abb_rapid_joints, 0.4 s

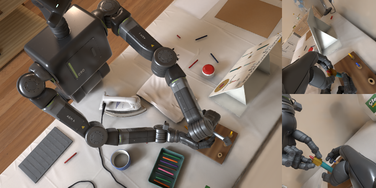R joints 46 -3 -79 44 94 32 48, 603 155 80, 41 91 0, 91 -41 0, 35, tips 15 22 124, 24 72 125, 6 72 125, -10 40 66, -22 39 60. L joints 80 -3 -84 27 51 -107 124, 603 160 131, -5 -1 -100, 13 -99 0, 16, tips 15 -31 124, 24 -64 125, 6 -61 126, -10 -41 59, -22 -41 53. Torso joints 304. Base. Camera 794 -282 1270, -41 29 -86, 75 65 -14
T_ROB_R: MoveAbsJ [45.5,-3.3,-78.9,43.9,93.6,32.3,48.0], vmax, fine, tool0;
T_ROB_R: g_MoveTo 35.4;
T_ROB_R: Set_thumb [15.1,21.6,124.3];
T_ROB_R: Set_index [23.7,72.2,125.4];
T_ROB_R: Set_middle [6.0,71.9,125.3];
T_ROB_R: Set_ring [-10.0,40.3,66.1];
T_ROB_R: Set_little [-21.6,39.0,60.0];
T_ROB_L: MoveAbsJ [80.4,-2.7,-84.5,26.9,51.1,-106.7,124.0], vmax, fine, tool0;
T_ROB_L: g_MoveTo 16.5;
T_ROB_L: Set_thumb [15.2,-30.9,124.3];
T_ROB_L: Set_index [24.0,-63.7,125.3];
T_ROB_L: Set_middle [5.8,-61.0,126.1];
T_ROB_L: Set_ring [-10.1,-41.5,59.5];
T_ROB_L: Set_little [-21.9,-40.7,53.1];
Set_torso [303.8];
Set_base [0.0,0.0,0.0];

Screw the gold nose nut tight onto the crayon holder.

T_ROB_R: MoveAbsJ [45.6,-3.3,-78.9,43.8,93.6,32.3,48.1], vmax, fine, tool0;
T_ROB_R: g_MoveTo 28.0;
T_ROB_R: Set_thumb [15.1,25.6,124.3];
T_ROB_R: Set_index [23.7,70.2,125.4];
T_ROB_R: Set_middle [6.0,69.9,125.3];
T_ROB_R: Set_ring [-9.3,40.4,66.1];
T_ROB_R: Set_little [-21.1,39.8,59.7];
T_ROB_L: MoveAbsJ [80.3,-2.8,-83.9,26.9,50.5,-106.8,123.9], vmax, fine, tool0;
T_ROB_L: g_MoveTo 2.0;
T_ROB_L: Set_thumb [15.9,-36.5,122.8];
T_ROB_L: Set_index [23.4,-60.3,124.3];
T_ROB_L: Set_middle [5.8,-58.9,125.3];
T_ROB_L: Set_ring [-10.1,-41.5,59.7];
T_ROB_L: Set_little [-20.9,-40.7,54.2];
Set_base [0.2,-0.2,0.0];
